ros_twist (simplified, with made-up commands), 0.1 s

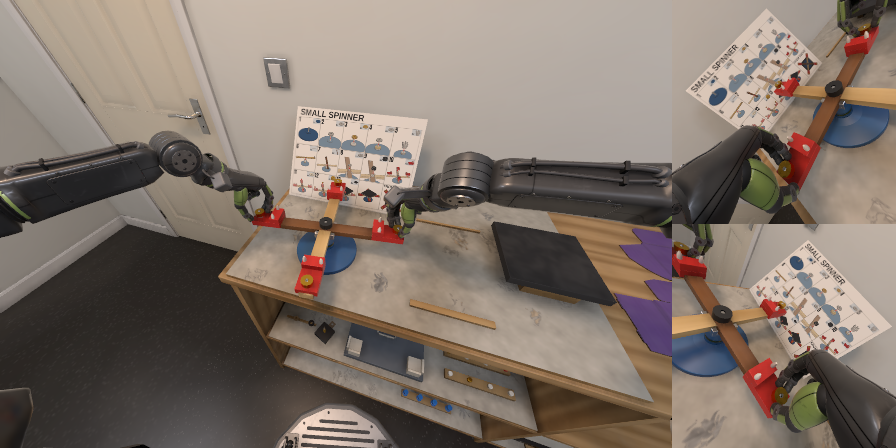R 496 -125 134, 0 1 -100, 96 29 0, 20, tips 15 29 125, 24 64 125, 6 64 126, -10 40 66, -21 39 60. L 535 230 132, 0 -1 -100, -80 60 0, 32, tips 15 -23 124, 24 -70 125, 6 -71 125, -10 -40 66, -22 -39 59. Base. Head 3 44. Camera 105 5 511, 72 4 -69, 5 -100 0

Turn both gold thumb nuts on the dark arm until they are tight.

right_twist: {linear: {x: -0.001, y: -0.003, z: -0.005}, angular: {x: 0.00, y: 0.01, z: -0.76}}
right_gripper: {position: 0.018}
right_thumb: {thumb_x: 0.000, thumb_y: 0.042, thumb_z: -0.007}
right_index: {index_x: 0.001, index_y: 0.036, index_z: -0.006}
right_middle: {middle_x: 0.000, middle_y: -0.038, middle_z: 0.002}
right_ring: {ring_x: 0.000, ring_y: 0.000, ring_z: 0.000}
right_little: {little_x: 0.000, little_y: 0.000, little_z: 0.000}
left_twist: {linear: {x: 0.000, y: 0.000, z: 0.000}, angular: {x: 0.00, y: 0.00, z: 0.00}}
left_gripper: {position: 0.032}
left_thumb: {thumb_x: 0.000, thumb_y: 0.000, thumb_z: 0.000}
left_index: {index_x: 0.000, index_y: 0.000, index_z: 0.000}
left_middle: {middle_x: 0.000, middle_y: 0.000, middle_z: 0.000}
left_ring: {ring_x: 0.000, ring_y: 0.000, ring_z: 0.000}
left_little: {little_x: 0.000, little_y: 0.000, little_z: 0.000}
cmd_vel: {linear: {x: 0.000, y: 0.000}, angular: {z: 0.00}}
head: {pan: 0.00, tilt: 0.00}
